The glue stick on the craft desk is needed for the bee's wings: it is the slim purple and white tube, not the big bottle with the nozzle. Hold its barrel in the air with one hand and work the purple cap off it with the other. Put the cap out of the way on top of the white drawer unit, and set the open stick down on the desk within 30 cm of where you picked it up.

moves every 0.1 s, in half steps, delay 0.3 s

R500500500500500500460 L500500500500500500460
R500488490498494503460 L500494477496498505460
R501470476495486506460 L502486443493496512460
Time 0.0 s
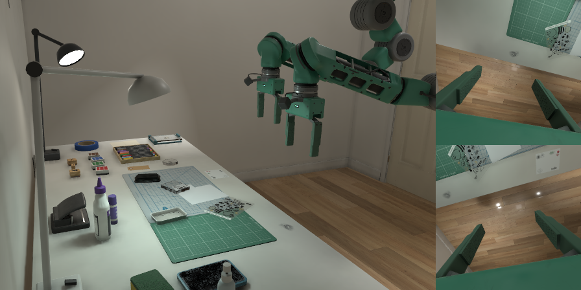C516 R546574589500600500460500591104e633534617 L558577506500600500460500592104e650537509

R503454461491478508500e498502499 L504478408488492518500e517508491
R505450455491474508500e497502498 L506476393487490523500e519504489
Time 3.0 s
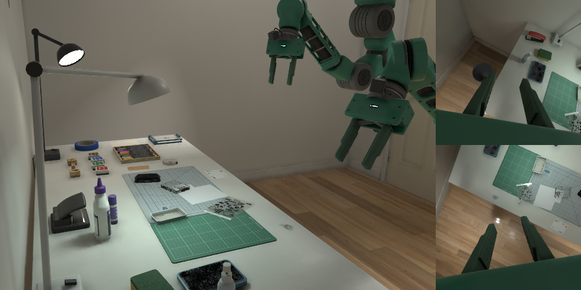C516 R549542555485594470410500544049e626538611 L563562423450577460438500578048e666552497

R500556500e502556501 L500560500e502554501
R500550500e500552500 L500550500e500552500
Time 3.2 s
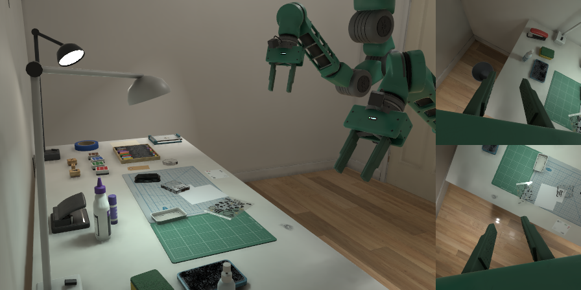C516 R549547556485594470410500544049e626543611 L563568423450577460438500578048e666558497

R500552500e500552500 L500552500e500550500
R500552500e500550500 L500550500e500550500
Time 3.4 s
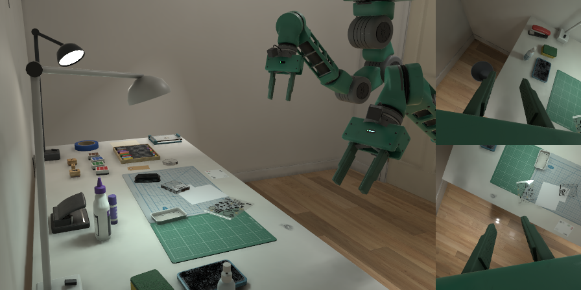C516 R549554555485594470410500545049e626550611 L563575423450577460438500578048e667563497

R500548500e500548500 L500548500e500548500
R500548500e500548500 L500546500e500548500
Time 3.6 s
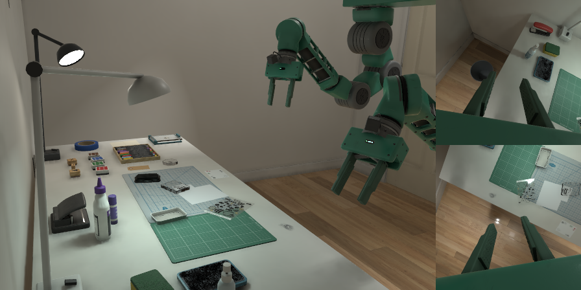C516 R549559555485594470410500545049e626554611 L563580423450577460438500578048e667568497

R500546500e500546500 L500544500e500548500
R500546500e500546500 L500546500e500548500
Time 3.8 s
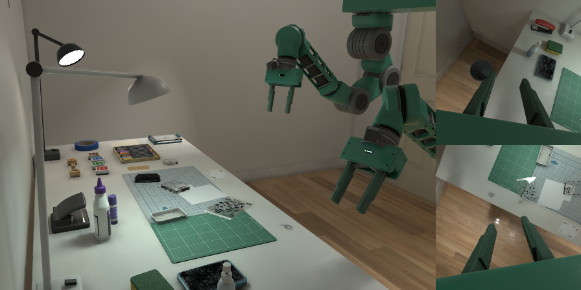C516 R549564555485594470410500544049e626559611 L563585423450577460438500578048e667573497

R500548500e500548500 L500548500e500548500
R500548500e500548500 L500550500e500548500
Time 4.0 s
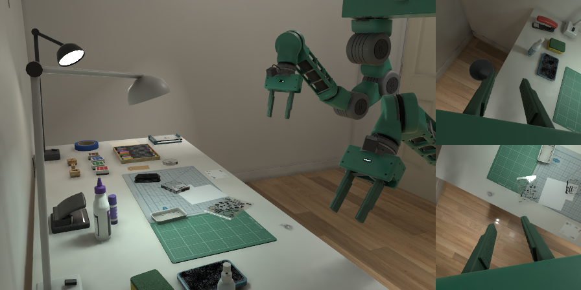C516 R549568555485594470410500545049e626564611 L563589423450577460438500578048e667578497

R500546500e500546500 L500548500e500548500
R500544500e500546500 L500544500e498548499
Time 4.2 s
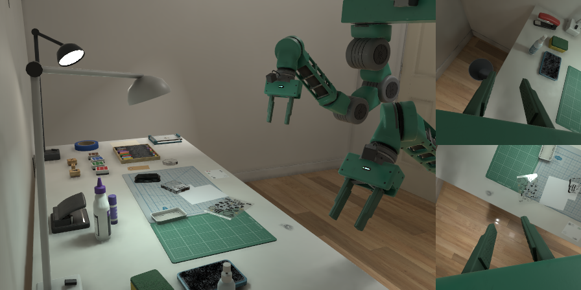C516 R549573555485594470410500545049e626568611 L563593423450577460438500578048e667582497

R500550500e500550500 L500548500e500548500
R500548500e500550500 L500548500e500548500
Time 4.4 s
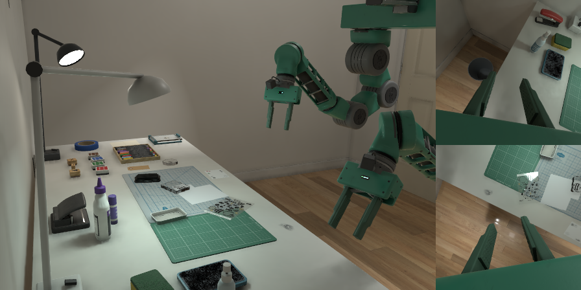C516 R549579555485594470410500545049e626575611 L563600423450577460438500578048e667589497

R500548500e500548500 L500550500e500548500
R500546500e500546500 L500546500e500546500
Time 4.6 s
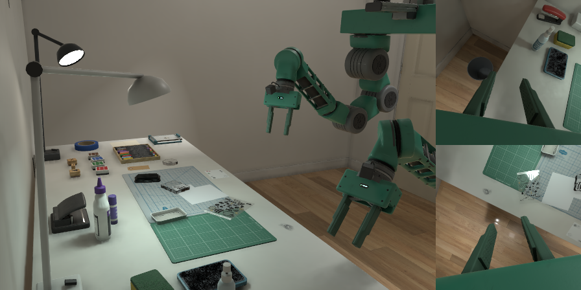C516 R549582555485594470410500545049e626577611 L563603423450577460438500578048e667592497

R500546500e500544500 L500544500e500546500
R500538500e498540499 L500538500e498544499
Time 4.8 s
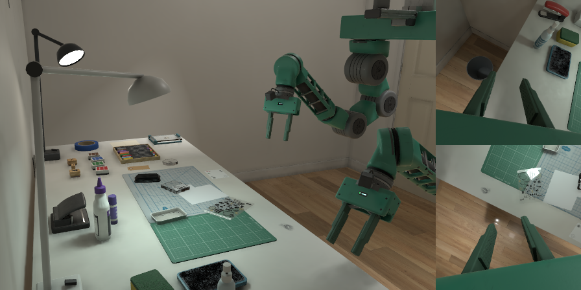C516 R549587555485594470410500544049e626582611 L563608423450577460438500578048e667596497

R500526500e497532498 L500526500e497536498
R500514500e498520499 L498514499e497522498
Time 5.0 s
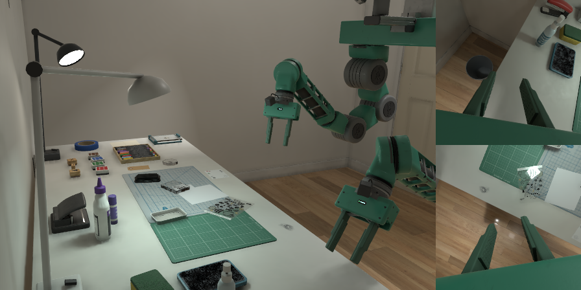C516 R549592555485594470410500545049e626589611 L563613423450577460438500578048e667603497

R500506500 L500506500
hold
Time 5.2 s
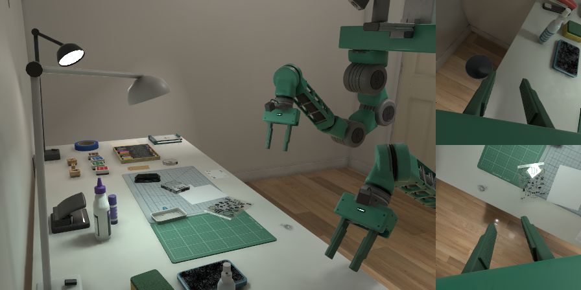C516 R549595555485594470410500544049e626591611 L563616423450577460438500578048e667605497

hold
hold
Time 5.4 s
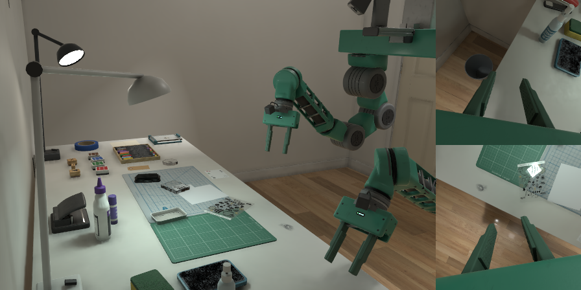C516 R549597555485594470410500545049e626593611 L563618423450577460438500578048e666608497

hold
B501499500
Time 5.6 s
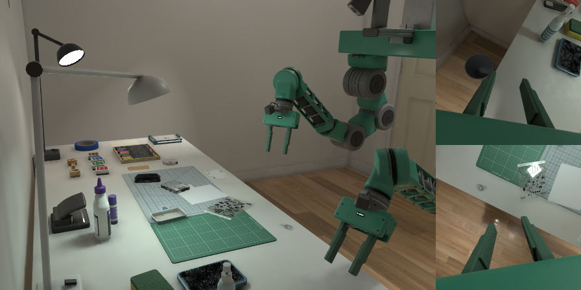C516 R549597556485594470410500545049e626593611 L563618423450577460438500578048e666608497

B503494499
B507486497
B511477494
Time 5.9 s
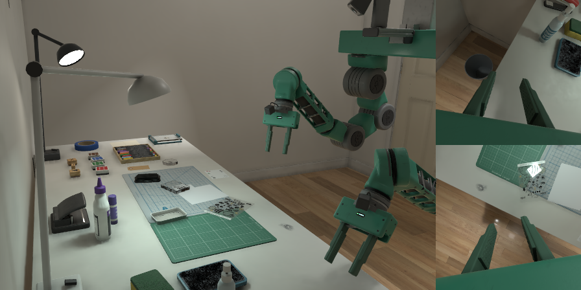C516 R549597556485594470410500545049e626593611 L563618423450577460438500578048e666608497

B515469493
B518461491
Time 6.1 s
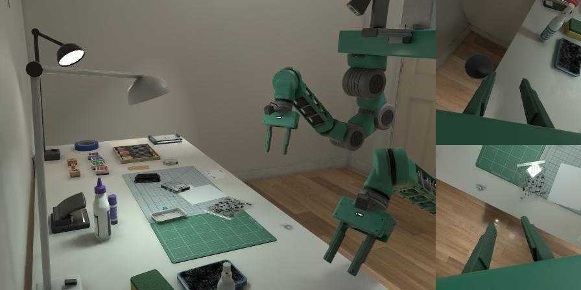C516 R548597556485594469411500545049e625593612 L562618423450577460438500578048e666608497

B521455490
B524450489
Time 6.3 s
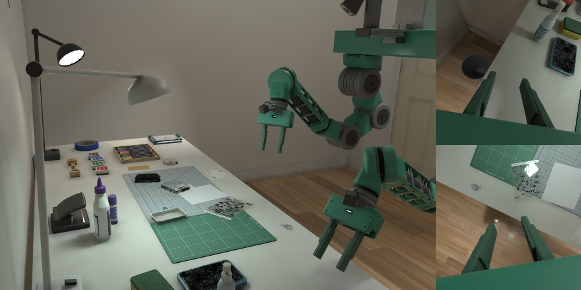C516 R543597561484594470411500546049e622593615 L556618428449577461439500579048e662608500

B527445488
B529440486
